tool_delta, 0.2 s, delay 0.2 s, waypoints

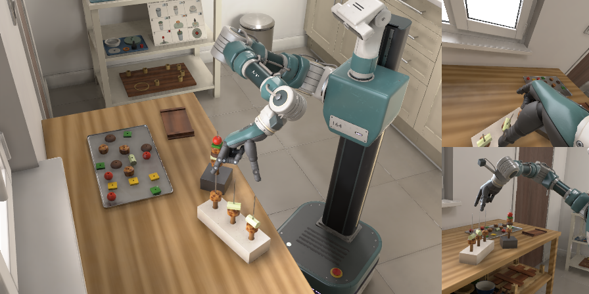R 52 826 911, -10 93 -36, -98 -2 20, 70, tips 16 -12 123, 15 103 125, 6 44 74, -10 40 66, -22 39 59. Base. Camera 1820, 1 63 78, 100 -2 0

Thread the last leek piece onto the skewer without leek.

R500501498500500501497t499504501i499497501m500500500r500500500l500500499 B500500500
